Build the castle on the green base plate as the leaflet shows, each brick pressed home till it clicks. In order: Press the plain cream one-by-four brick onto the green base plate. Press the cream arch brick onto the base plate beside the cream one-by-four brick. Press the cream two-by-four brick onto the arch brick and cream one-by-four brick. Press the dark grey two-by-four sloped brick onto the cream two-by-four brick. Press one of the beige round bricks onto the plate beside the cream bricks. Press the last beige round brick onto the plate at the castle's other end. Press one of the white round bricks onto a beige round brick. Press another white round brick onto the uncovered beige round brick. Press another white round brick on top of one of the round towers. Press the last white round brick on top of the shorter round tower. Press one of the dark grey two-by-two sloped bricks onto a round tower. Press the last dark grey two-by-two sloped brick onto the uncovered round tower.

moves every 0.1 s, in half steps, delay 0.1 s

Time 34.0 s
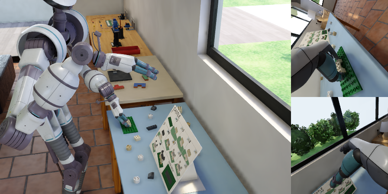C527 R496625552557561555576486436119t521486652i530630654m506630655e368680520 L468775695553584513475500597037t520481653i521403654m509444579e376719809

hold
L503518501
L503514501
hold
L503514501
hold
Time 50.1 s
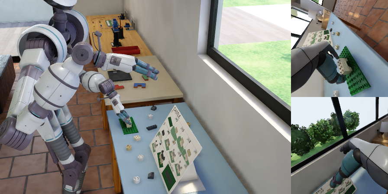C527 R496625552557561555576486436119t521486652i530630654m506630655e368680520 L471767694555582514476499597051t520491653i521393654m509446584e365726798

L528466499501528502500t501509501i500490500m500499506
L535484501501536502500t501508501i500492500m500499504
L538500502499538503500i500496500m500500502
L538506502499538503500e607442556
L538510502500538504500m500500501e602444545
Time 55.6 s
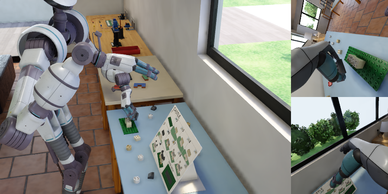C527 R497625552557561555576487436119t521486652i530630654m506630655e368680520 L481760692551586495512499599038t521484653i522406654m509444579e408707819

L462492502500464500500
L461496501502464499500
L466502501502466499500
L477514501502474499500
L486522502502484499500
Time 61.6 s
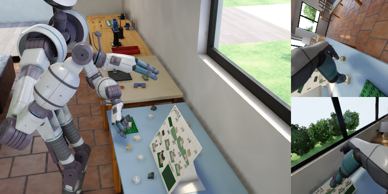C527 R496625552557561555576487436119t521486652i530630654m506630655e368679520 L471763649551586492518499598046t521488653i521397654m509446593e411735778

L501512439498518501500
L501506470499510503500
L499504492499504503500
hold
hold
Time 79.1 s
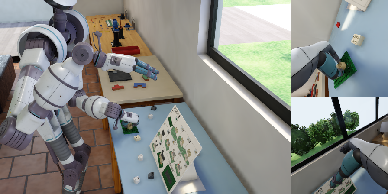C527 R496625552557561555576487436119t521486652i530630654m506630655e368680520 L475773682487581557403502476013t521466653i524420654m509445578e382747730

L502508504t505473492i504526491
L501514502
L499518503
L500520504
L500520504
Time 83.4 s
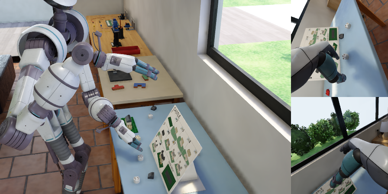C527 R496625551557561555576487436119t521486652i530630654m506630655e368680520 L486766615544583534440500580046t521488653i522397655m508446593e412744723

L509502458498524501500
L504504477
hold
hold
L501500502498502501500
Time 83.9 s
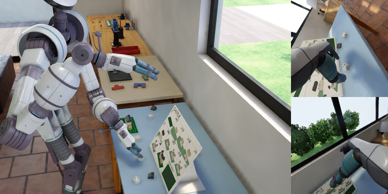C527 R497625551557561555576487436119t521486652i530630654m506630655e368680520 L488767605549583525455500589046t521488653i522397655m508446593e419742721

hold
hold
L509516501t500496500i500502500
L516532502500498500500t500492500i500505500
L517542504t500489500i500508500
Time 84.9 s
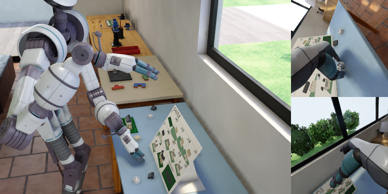C527 R497625552557561555576487436119t521486652i530630654m506630655e368680520 L492777606549584525455500589022t521471653i522411655m508446593e419742723

Lt500491500i500505500
Lt500500499i500503499
Lt501493498i501511497m501500497
Lt502485495i503519494m501501496
Lt502481495i503519494
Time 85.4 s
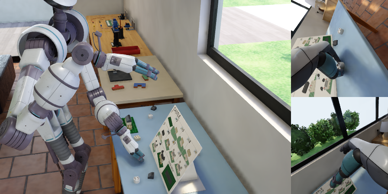C527 R497625552557561555576487436119t521486652i530630654m506630655e368680520 L492777606549584525455500589014t521467653i523419655m508446592e419742723

Lt502479494i503520494m500500496
L501496502m500500496
L497472510501504502500i503519494m500500496
L495450524501512502500t503480495m500500496
L489452548500522500500e528494575
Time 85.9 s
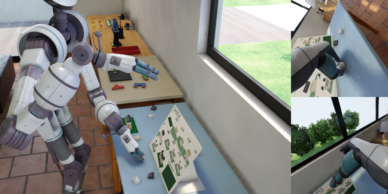C527 R496625551557561555576487436119t521486652i530630654m506630655e368680520 L492775607549584524456500590012t521466652i523420654m509446586e419742724

L483470570500532500500m500500496
L481482581500536500500
L482486583499538503500m500499497
L481490581501538502500
L482490578501536502500
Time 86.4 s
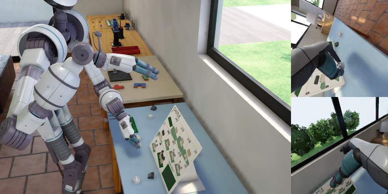C527 R496625552557561555576487436119t521486652i530630654m506630655e368680520 L488766623554584509483500599013t521466653i523420654m509446580e427738752

L482490578501536502500
L485488580501538502500
L484490582499538503500
L484490582499538503500
L486490581502538504500
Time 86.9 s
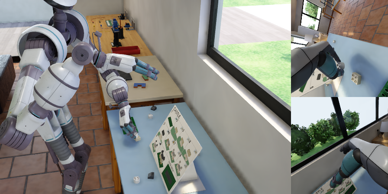C527 R496625552557561555576487436119t521486652i530630654m506630655e368680520 L483762643554583490517500598013t521466653i523420654m509445579e437723784

L485490580502538504500
L485490580501538502500
L485490580501538502500
L485488580502538504500
L487488581502536504500
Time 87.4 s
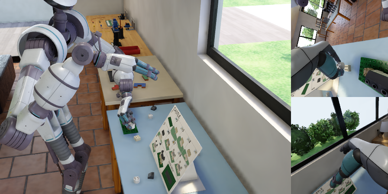C527 R497625552557561555576487436119t521486652i530630654m506630655e368680520 L479759664548584473550500586013t521466653i523420654m509445579e446697809

L487490581499536503500
L487490579499538503500
L487490579501538502500
L487488579501538502500
L487488579502538504500
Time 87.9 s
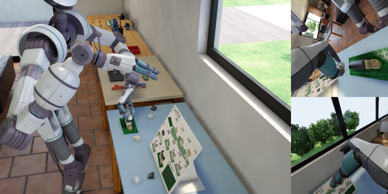C527 R497625552557561555576487436119t521486652i530630654m506630655e368680520 L474756684535584458577500564013t521466653i523420654m509445579e447675824

L488490576503538501500
L488492576503538501500
L487494574501536502500
L490514560501532502500
L491536542503526501500e505500496
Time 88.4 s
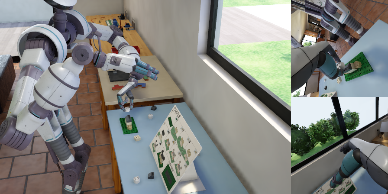C527 R497625552557561555576487436119t521486652i530630654m506630655e368680520 L470753704519584449594500535013t521466653i523420654m509445579e441666832

L497546519503516501500
L503546503
L500544496
L501534493
L500520496
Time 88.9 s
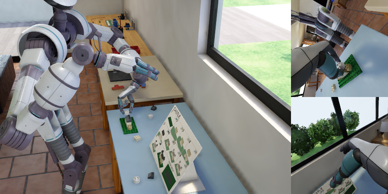C527 R497625551557561555576487436119t521486652i530630654m506630655e368680520 L468764709511584447597501522013t521466653i523420654m509445579e442670829

L500510500
hold
hold
hold
L500506496498500501500
L501512491498498501500
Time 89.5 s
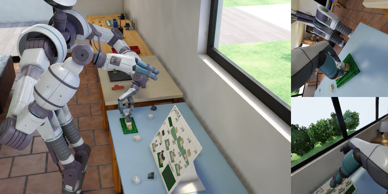C527 R497625552557561555576487436119t521486652i530630654m506630655e368680520 L469767709512584448597501523013t521466653i523420654m509445579e442671828

L502514488498498501500
L502510488498498501500
L501508493
hold
L501504502
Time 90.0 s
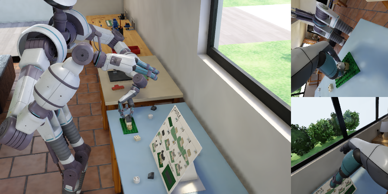C527 R497625552557561555576487436119t521486652i530630654m506630655e368680520 L469770706512584446597502524013t521466653i523420654m509445579e443674827

L501504502
L500506500
hold
hold
Lt505477493i504523493m500499499
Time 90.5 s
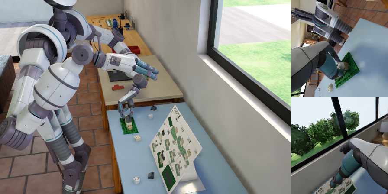C527 R496625552557561555576487436119t521486652i530630654m506630655e368680520 L469770706512584446597502524013t520466653i523420654m509445579e443674827

L499506498500498500500t505474492i504525491
L499510498i504526491
L499514498t505474492
L499520498
L499520498
L499522498t504474492
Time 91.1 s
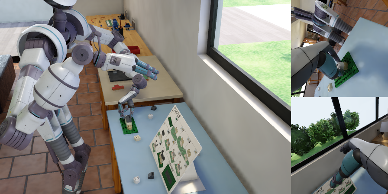C527 R496625552557561555576487436119t521486652i530630654m506630655e368680520 L469771706512583446597502525013t520466652i523420654m509444578e443675826

L499524498
hold
hold
L498516496
L498512496e509502494
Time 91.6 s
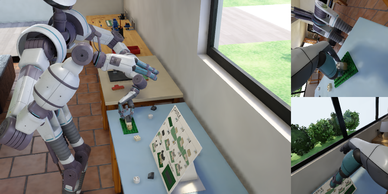C527 R496625552557561555576487436119t521486652i530630654m506630655e368680520 L469772706512583446597502525013t518465652i523420654m509444578e442675826

hold
L499512498
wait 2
L500510500t502487497i502514496
L502508499t499500500i500501500
L502506499t500501500i500499500
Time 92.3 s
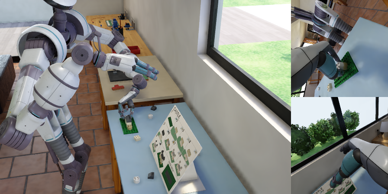C527 R496625551557561555576487436119t521486652i530630654m506630655e368680520 L469771706512583446597502525013t519466652i523420654m509444578e443674826

hold
L502500499t501500500i500500499
L500498500t501501500
L500498500t501505500i500496500m500500501
L498492501t502510500i499490500m500501506
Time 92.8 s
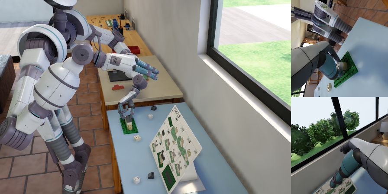C527 R496625552557561555576486436119t521486652i530630654m506630655e368680520 L469772706512584446597502525017t519468653i523418654m509444578e443675826

L500470500t502512500i498487500m500500507
L505448502501496502500t502511500i499488500m500500507
L521446509503486501500t501510500i499489500m499500507
L534462514504474500500t501508501i500492501m499501506
L546484518505468502500m500501505
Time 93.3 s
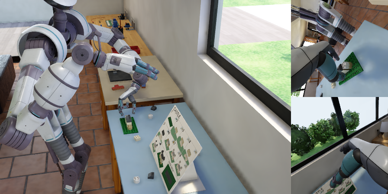C527 R496625551557561555576486436119t521486652i530630654m506630655e368680520 L471763707515584448596502529039t521483653i521402654m509445588e442670829

L551502518505466502500i500498500
L553510519505464502500e495488509
L553510519505464502500e497486508
L551510520505464502500
L551510518503466503500
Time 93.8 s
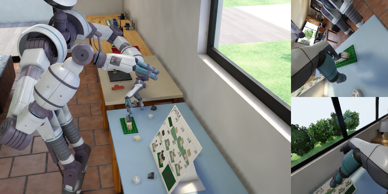C527 R497625552557561555576487436119t521486652i530630654m506630655e368680520 L486762713528587460581501558046t522488654i521397655m509446592e440666832

L551512518504466505500
L552510518506464504500
L552510518505464502500
L550510516503466503500
L540508514503472503500
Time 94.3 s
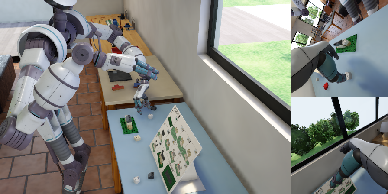C527 R497625552557561555576487436119t521486652i530630654m506630655e368680520 L500765718535590475558500582046t522488654i521397654m509446592e440666832

L530504510503480501500
L516502507501490502500
L505502502500496500500
hold
hold
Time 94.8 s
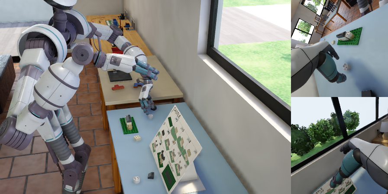C527 R497625552557561555576487436119t521486652i530630654m506630655e368680520 L507766721536591482544500590046t522488654i521397654m509446592e441666832

L499518498t500498500i500502500e507504495
L501536497t500495500i500505500e511512489
L505546496t500491500i500509500
L507542497t500489500i501510500
L501532497t500490499i501511500
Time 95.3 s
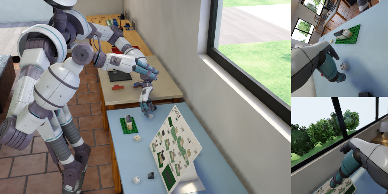C527 R496625551557561555576487436119t521486652i530630654m506630655e368680520 L508772720537591482544500590039t522483654i521402655m509446592e442668830

L502516499t500490499i501511500
Lt500491500i501511500
L500502500t500491500i501511500
Lt500491500i501506500
Lt500501500i500501500
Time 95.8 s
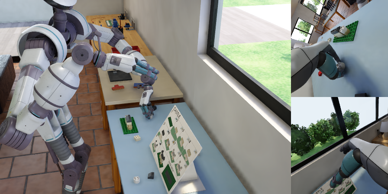C527 R496625552557561555576486436119t521486652i530630654m506630655e368680520 L508777720537591482544500590018t522469653i523417655m509446592e443671828

Lt500495498i501507498m500500499
Lt501487496i502515495m500501496
Lt502480495i503520494
Lt502481495m500500496
L500496500t502480495i503519494m500500496
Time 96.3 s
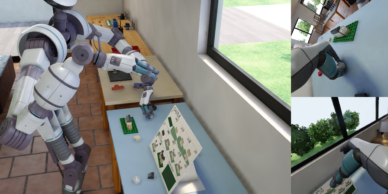C527 R497625552557561555576487436119t521486652i530630654m506630655e368680520 L508777720537591482544500590013t521467653i523421654m509446589e443671828

L496474495500504500500m500500496
L488450486500508500500m500500496
L475446469500520500500
L462458455500530500500t503480495m500500496
L458470444500534500500e527504482
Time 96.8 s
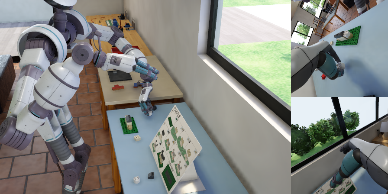C527 R496625552557561555576486436119t521486652i530630654m506630655e368680520 L505769717535591479551500586013t521467653i523421654m509446584e443668830

L460474443500536500500e533506476
L458478444501536502500m500499498
L458478444501536502500
L456480445501536502500
L458476444501536502500
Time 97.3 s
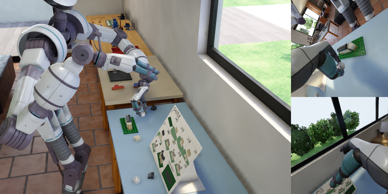C527 R497625552557561555576487436119t521486652i530630654m506630655e368680520 L493761701527591469576500565013t521467653i523421654m509445580e451671823

L458476444501534502500
L458478446501534502500e544510459
L458480446501536502500e546510453
L459486447498536501500e542514450
L466506458498528501500
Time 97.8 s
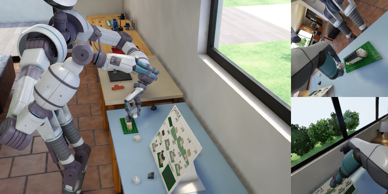C527 R497625552557561555576487436119t521486652i530630654m506630655e368680520 L481755686515591462593500537013t521467653i523421654m509445579e461674813

L472530475501520502500
L484542492501512502500
L494542502
L499538507
L499530507
